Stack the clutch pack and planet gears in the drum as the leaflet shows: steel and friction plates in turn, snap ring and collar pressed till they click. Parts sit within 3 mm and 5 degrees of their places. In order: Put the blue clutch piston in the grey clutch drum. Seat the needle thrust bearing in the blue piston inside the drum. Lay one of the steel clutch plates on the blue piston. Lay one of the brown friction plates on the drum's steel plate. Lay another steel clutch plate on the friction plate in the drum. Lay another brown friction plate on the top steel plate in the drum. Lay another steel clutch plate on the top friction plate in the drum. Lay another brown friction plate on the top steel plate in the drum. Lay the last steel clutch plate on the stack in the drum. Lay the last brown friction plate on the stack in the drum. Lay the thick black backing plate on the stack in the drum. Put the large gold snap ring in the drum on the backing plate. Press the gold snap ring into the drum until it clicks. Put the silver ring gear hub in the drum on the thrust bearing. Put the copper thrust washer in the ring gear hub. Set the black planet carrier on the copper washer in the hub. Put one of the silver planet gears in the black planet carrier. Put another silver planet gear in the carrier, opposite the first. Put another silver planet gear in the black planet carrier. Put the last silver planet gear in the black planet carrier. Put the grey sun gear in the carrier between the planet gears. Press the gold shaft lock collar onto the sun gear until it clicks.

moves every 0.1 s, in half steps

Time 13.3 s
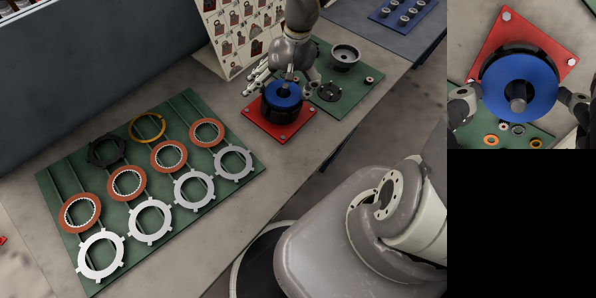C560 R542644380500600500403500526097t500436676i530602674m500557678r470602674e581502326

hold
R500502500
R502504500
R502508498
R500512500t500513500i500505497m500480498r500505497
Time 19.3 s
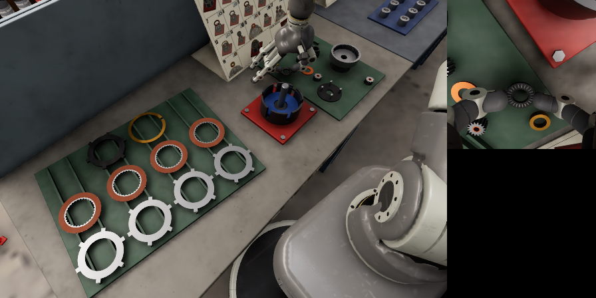C560 R552662419500600500400500491030t500471658i530611668m500524660r470610668e590530353

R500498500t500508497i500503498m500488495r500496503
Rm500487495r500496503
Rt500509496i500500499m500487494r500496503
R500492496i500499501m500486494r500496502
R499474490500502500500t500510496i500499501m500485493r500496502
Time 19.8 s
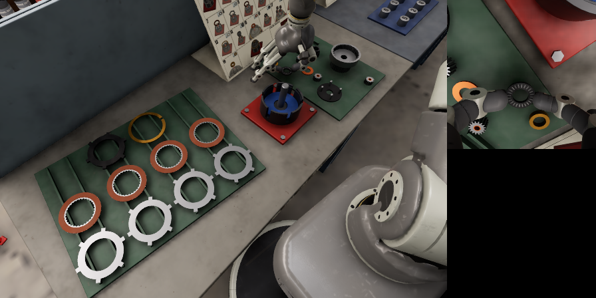C560 R552661418500600500400500491029t500471658i530613667m500524661r470604672e590529352

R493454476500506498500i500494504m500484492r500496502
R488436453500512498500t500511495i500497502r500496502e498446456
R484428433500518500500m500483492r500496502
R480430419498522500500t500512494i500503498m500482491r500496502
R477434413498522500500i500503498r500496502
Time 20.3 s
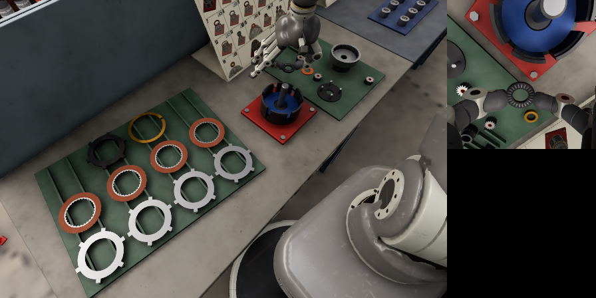C560 R548643402501600501400501507029t500471658i530606672m500524661r470599674e588513338

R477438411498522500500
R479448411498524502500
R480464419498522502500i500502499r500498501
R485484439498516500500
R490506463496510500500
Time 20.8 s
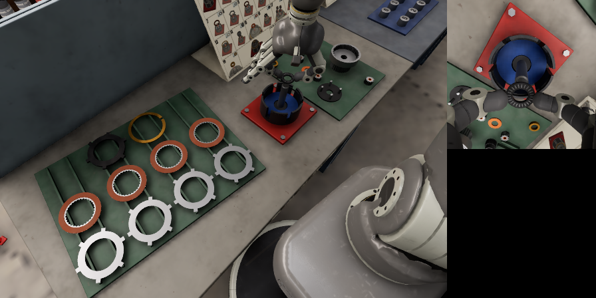C560 R543633382500600501403500524029t500471658i530607671m500524661r470596676e582498319

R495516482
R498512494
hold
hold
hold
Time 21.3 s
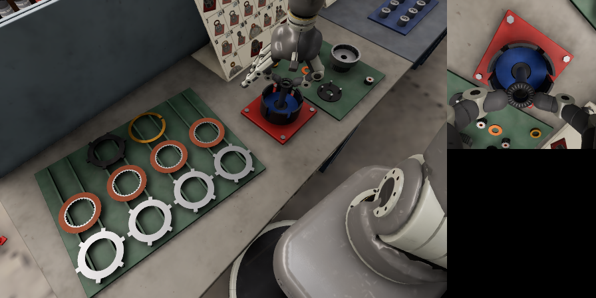C560 R543635380500600500403500526029t500471658i530608670m500524661r470596676e582499319

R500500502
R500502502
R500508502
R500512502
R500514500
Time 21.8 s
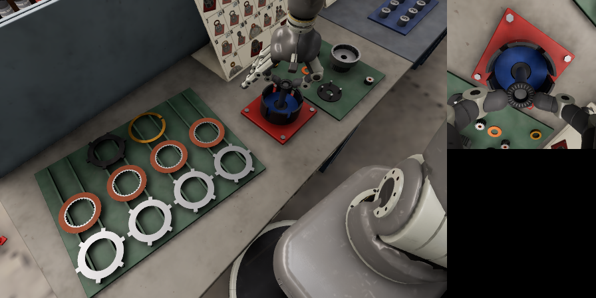C560 R543637380500600499403500526029t500471658i530608670m500524661r470596676e582500321

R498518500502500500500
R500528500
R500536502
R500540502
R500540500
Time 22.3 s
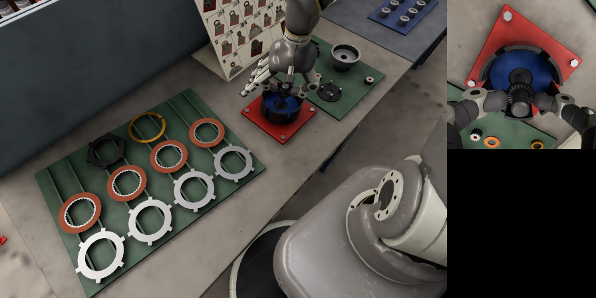C560 R543646380500600500403500526029t500471658i530608670m500524661r470595676e582503326

R500538500
R500534500t500509496m500486494e505518526
R500518500t500503499m500495498e507512516
Rt500499500m500501500e502504504
Rt500498500m500502500
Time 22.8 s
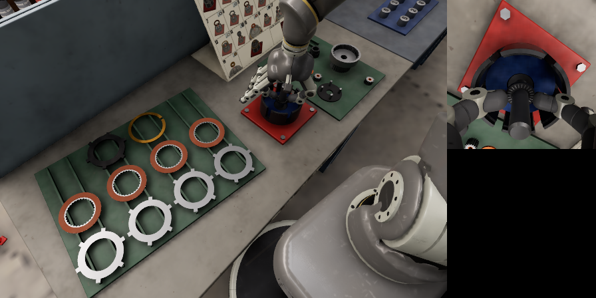C560 R543652380500600500403500526030t500471658i530608670m500524661r470595676e582506332

Rt500496500m500504500
R500500500t500495500i500504497m500507500r500507497
Ri500509494m500505500r500516491
Ri500513490r500519489
Ri500509493r500516489
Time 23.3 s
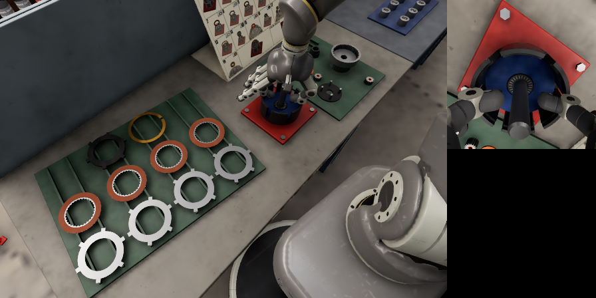C560 R543652380500600500403500526040t500467658i530616665m500530661r470609669e582506331

Ri500505496m500500499r500514489
R500498500i500505496r500510492
R500480500t500500499i500505496r500507494
R500458500t500501500i500504496r500504497
R500438500i500503497
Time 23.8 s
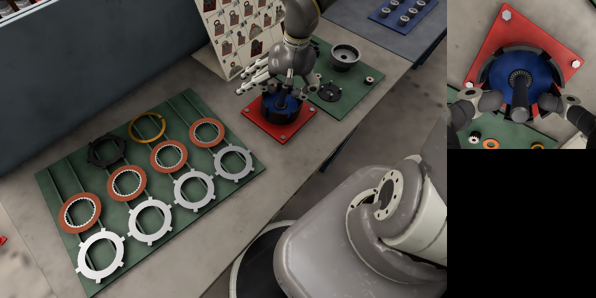C560 R543645380500600501403500526040t500467658i530623659m500530660r470624657e582504328

R500428500
R500436500
R500452500
R500476502
hold
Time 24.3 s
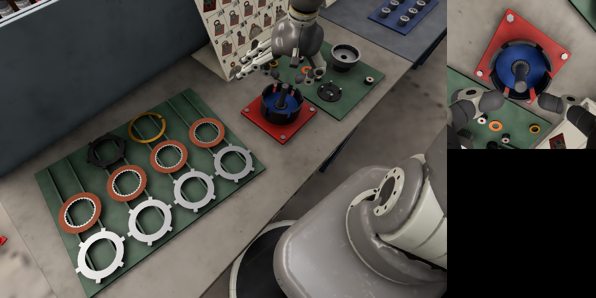C560 R543632380500600501403500526040t500467658i530624657m500530660r470625657e582498317

R500500500
hold
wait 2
Rt500498503m500503503
Rt500487511m500515512
Rt500467519m500537519
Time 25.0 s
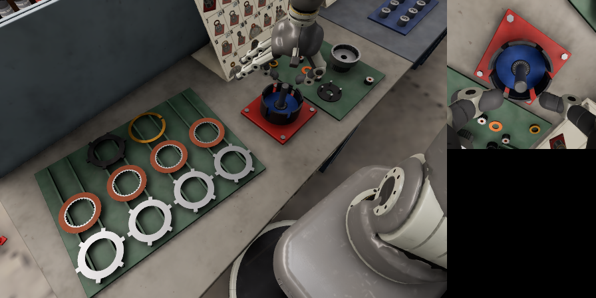C560 R543632380500600500403500526047t500464662i530624657m500535664r470625657e582498317

Rt500449516m500546516
Rt500454508m500539507
Rt500473501m500522500
Rt500486497m500513498
hold
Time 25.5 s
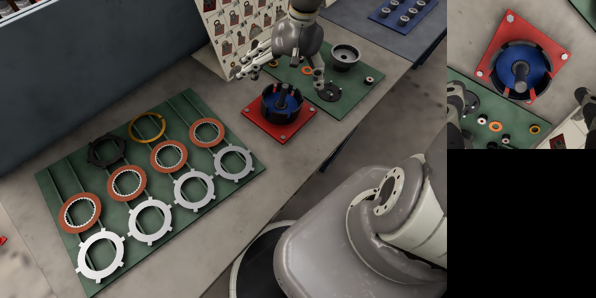C560 R543632380500600500403500526152t500410677i530624657m500586679r470625657e582498317

hold
R487492487500502500500t500507499m500491500
R469484472500506500500t500511499m500488500
R445488451500510500500t500510499m500489499
R424498432500512500500t500509499m500490499
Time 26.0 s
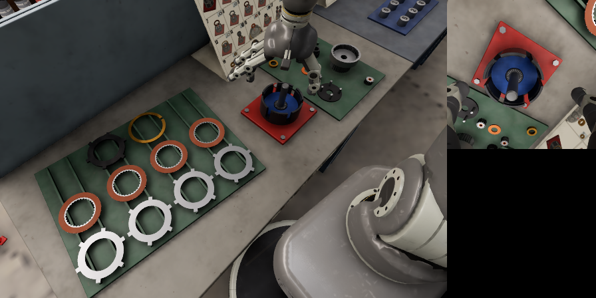C560 R536630374500600500405500530137t500418676i530624657m500579678r470625657e578495313

R414508423500512500500t500508500m500489500
R410514419500514500500t500508500m500488500e464496492
R412516419498514502500t500507500m500488500
R412516419498514502500t500507500m500488500
R410516421500514502500t500507500m500488500
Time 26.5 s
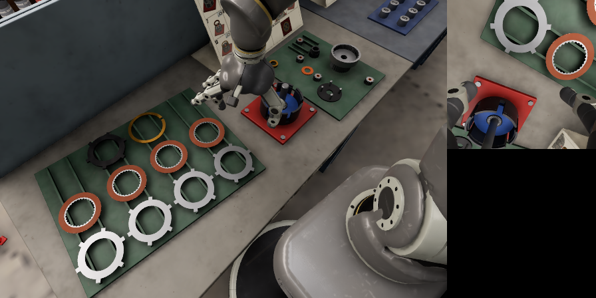C560 R514633354500600500409500542112t500428676i530624657m500563678r470625657e566494311

R410516419500514502500t500508500m500488500
R410516419498514502500t500509500m500488500
R410516419500514502500t500509500m500488500
R410516421500514502500t500509499m500488500
R410514419500516502500t500510500m500488500e439518515
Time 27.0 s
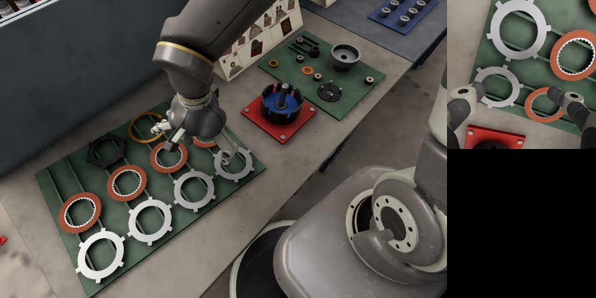C560 R486638329501600501417500555081t500440676i530624657m500544678r470625657e551496313

R412516419500516502500t500510500m500488500
R412516419498514502500t500510500m500488500
R410516419498514502500t500511500m500488500
R410516421500514502500t500512500m500488500
R412516421500514502500t500512500m500489500
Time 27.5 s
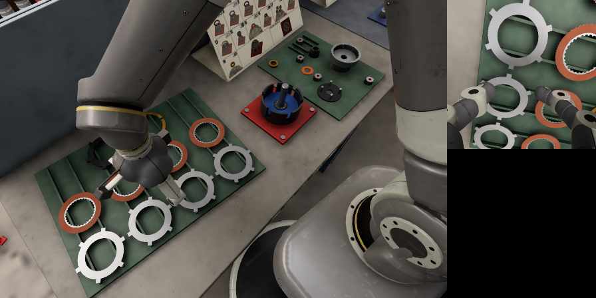C560 R461643307501600500426500567049t500454676i530624657m500526678r470625657e530503314

R412514419500514502500t500512500m500495500e425536484
R410516419500514502500t500512500m500496500e425540480
R412518421500514502500t500513500e423542474
R416520423500512502500t500513500e426544470
R422524430502512502500t500502499m500498499e430544468
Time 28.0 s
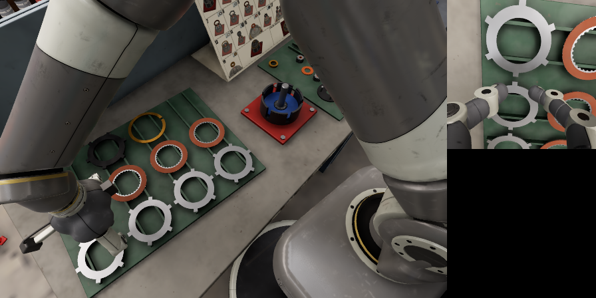C560 R437648284501600500436501577025t500471676i530624657m500519678r470625657e508515307

R443528447500510502500t500506498i500497502m500489496r500497502e445538473
R466528468500504502500t500504500i500501500m500501500r500499500e465528482
R487516489t500507499i500499501m500493498r500499501
R496504498t500515495i500496504m500482492r500496504
Rt500502500i500501499m500504501r500502499
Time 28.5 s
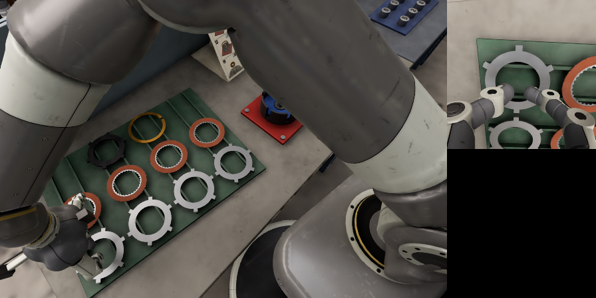C560 R428654276501600500440500580013t500478675i530624658m500514676r470624658e499522303

hold
hold
Rm500506502
Rt500499501
hold
hold
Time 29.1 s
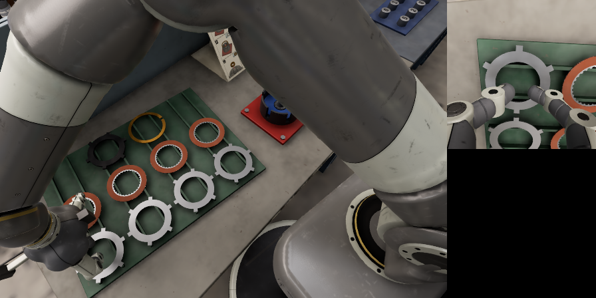C560 R428654276500600500439500580017t500479676i530625657m500519678r470625657e499522303

R504514498
R506528496
R504532498
R502526500t500496500m500505500
R502514502t500487500m500513500
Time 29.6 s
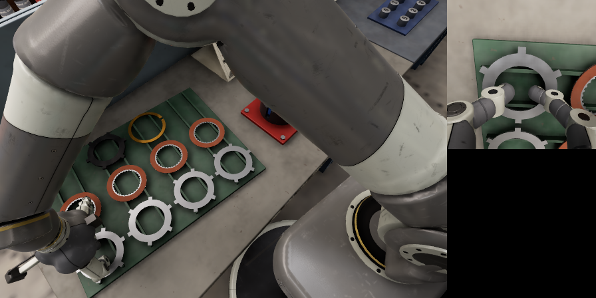C560 R429660276500600500439500580020t500477676i530625657m500521678r470625657e497524303

R500504502t500487500m500513500
hold
R500500502t500491500m500510501
Rt500491501m500511502
R498500502t500490501m500513502
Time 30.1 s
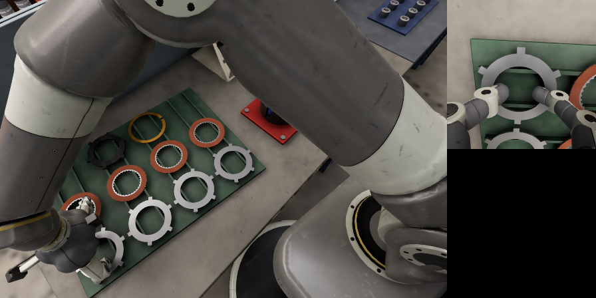C560 R428660276500600501439499580031t500471674i530625657m500525676r470625657e497525303

Rt500490502m500514503
R500502502t500489502m500516503
R500500502t500489502m500518504
R500496502t500488502m500519504
R500490500t500487502m500521504
R500486500t500486502m500522504
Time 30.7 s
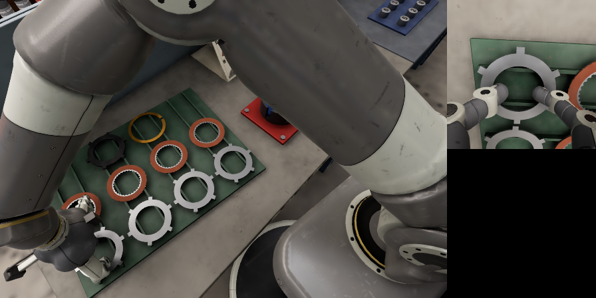C560 R428659277500600500439500580032t500470674i530625657m500525676r470625657e497524303

R500484500t500485503m500524504
R500486500t500484503m500525504
R500492500t500483503m500527504
Rt500482503m500528504
Rt500481503m500530504
Rt500480503m500531504
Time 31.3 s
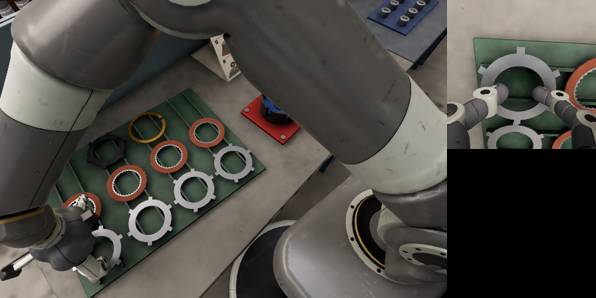C560 R428657277500600500439500580032t500470674i530625657m500525676r470625657e498523303

R502496502t500479503m500533504
R513484511t500478503m500534504
R529472526t500476504m500536504
R552466547t500475504m500537504
R573468566498498500500t500474504m500539504e568454536
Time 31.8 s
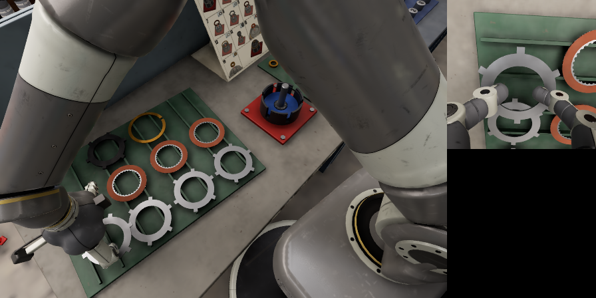C560 R437651284500600500439500579032t500470675i530625657m500525677r470625657e505517305

R584472577498496500500t500474503m500540503e578454538
R588476581t500473503m500542503e578456530
R590478579500498498500m500544503e579460522
R588478579500496498500t500472503m500545502e579462518
R588478579m500547502
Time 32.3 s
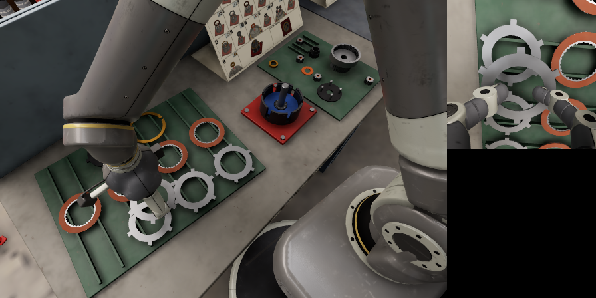C560 R461644306499600500436499577032t500470675i530625657m500525677r470625657e527505313

R588480581500498498500t500471502m500548501
R588480581500498498500t500470503m500549501
R588478581500498498500m500551501
R590478579500496498500t500469502m500552500
R590480579m500553500
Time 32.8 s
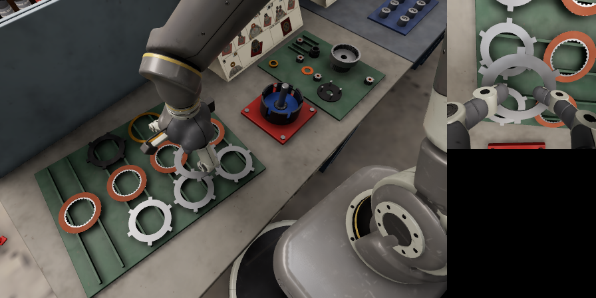C560 R486638329499600500434499575032t500470675i530625657m500525677r470625657e548496312

R588480581500498498500t500468502m500554499e561486491
R586478581500498498500t500467502m500554499e557488491
R588478579500498498500
R588480579500496498500t500466502
R588480579t500465502
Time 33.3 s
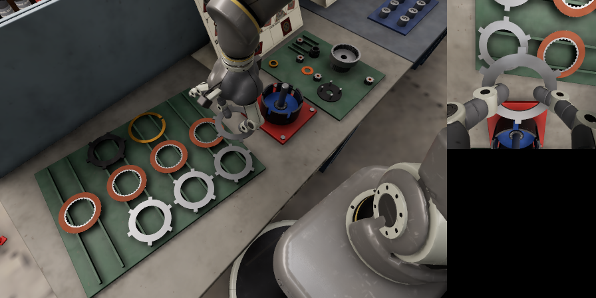C560 R508633349499600500432500574032t500471674i530625657m500526677r470625657e563493308

R588478581500498498500t500464502
R590480581
R588482581500498498500t500463502
R586488579502496500500
R582498573t500462502e539512528
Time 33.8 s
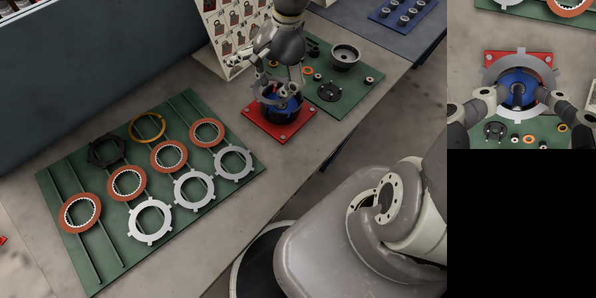C560 R534628373499600500430499571032t500470674i530625657m500526677r470625657e572493309

R565514558500498498500e534518538
R542530538t500462502
R517546519t500461502
R504556504
R498554498
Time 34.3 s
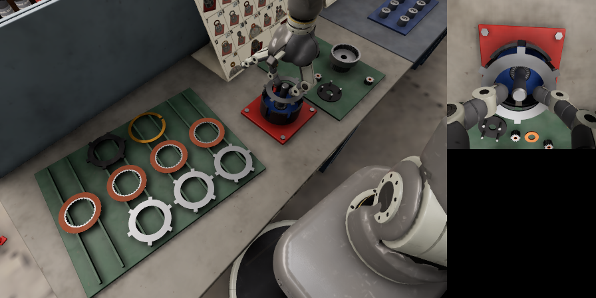C560 R543638381500600499430500571032t500470674i530625657m500525677r470625657e578499321

R498544498t500461502
R498524498t500460502
hold
hold
hold
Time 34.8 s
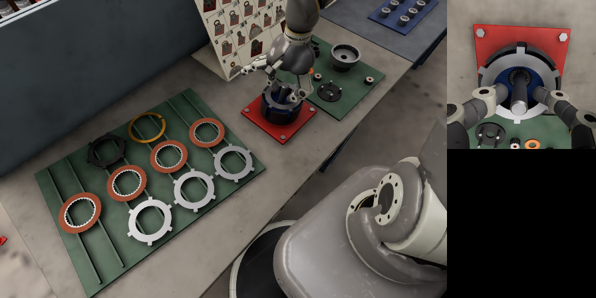C560 R542644380500600500430500571032t500470674i530625657m500525676r470625657e578501325

R500500500
hold
R500500500
R498502502
R498508502
R500512500
R500514500
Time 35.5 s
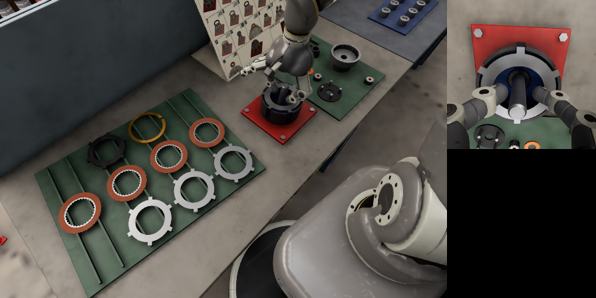C560 R542646381500600499430500571032t500470674i530625657m500525676r470625657e577502326

R500514500
R500518500
R500520500t500482504m500524505
R500514500502498500500t500497503m500506503
R502508498t500501502m500501502
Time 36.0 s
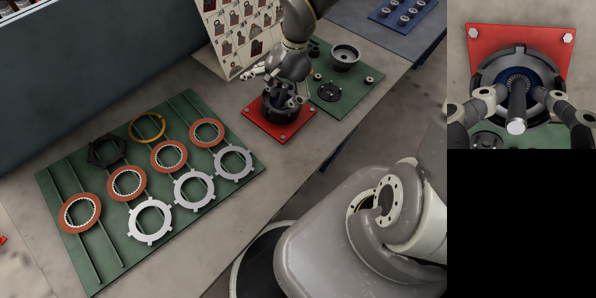C560 R542651381500600500429500571032t500469675i530625657m500524677r470625657e577504330

R502506498500500500500t500504500m500500501
R502506498t500505500m500499501
R502508500t500510497i500497503m500486495r500498501
R500506498t500520493i500494505m500471488r500495504
Rt500523491i500493506m500466484r500493506
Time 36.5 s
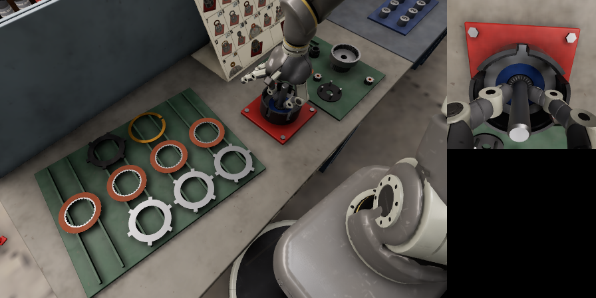C560 R543652380500600500429500571015t500477674i530622659m500516675r470622659e577505331

R500500498t500498502i500502498m500508503r500503498
Rt500496502i500505496m500510503
Rt500496502m500511503
R498498500m500506502
R500478500t500499500m500501501
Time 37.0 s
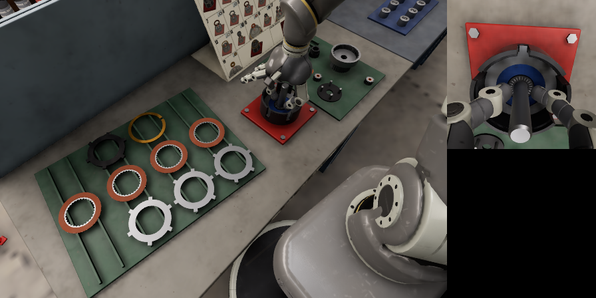C560 R543652380500600500429500571025t500475676i530625657m500523678r470624657e577505330

R500454500
R500434500t500501500
R500422500m500499499
R496426498m500499499
R488438493e498478458
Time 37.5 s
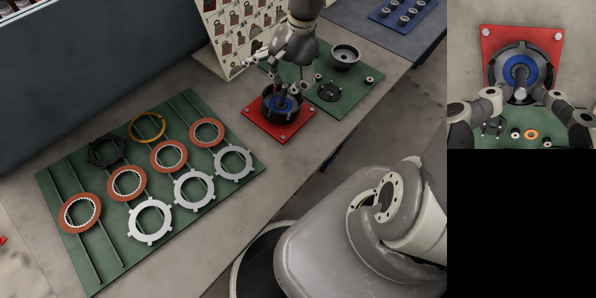C560 R543637380500600501429499571025t500475676i530625657m500523678r470625657e577497317

R463456480498502500500
R436474463
R413490449500502500500
R403502443500504500500
R399510439
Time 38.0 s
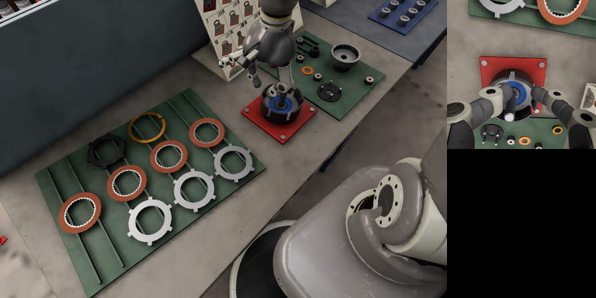C560 R524628369500600501431500572024t500475676i530625657m500523678r470625657e570494311

R399514441498502500500
R399516441500502502500e467510518
R399514441500502502500e465512520
R401514441500504502500e457512522
R399514441
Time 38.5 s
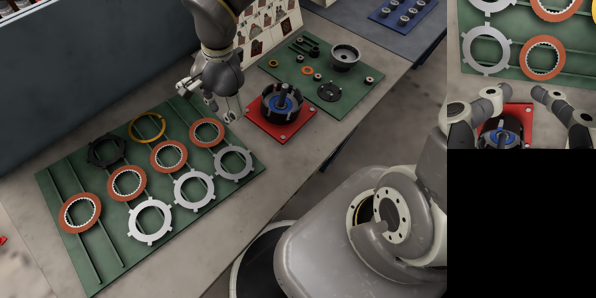C560 R496632352500600500433500574024t500475676i530625657m500523678r470625657e558496315

R399514439500502502500
R401514441
R401514441500502502500
R399514441500504502500
R399514441e431532512
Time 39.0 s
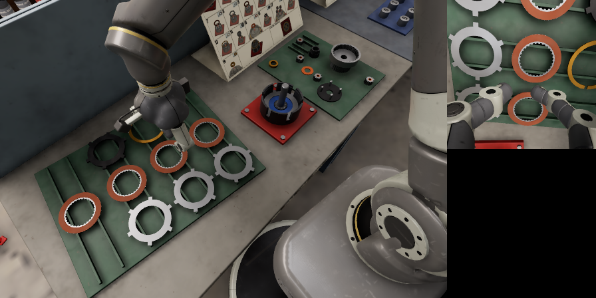C560 R468637335500600500435500576024t500475676i530625657m500523678r470625657e540502320

R399514439500502500500e429536510
R401514441
R401514441500502502500
R401516441500504502500
R401516441
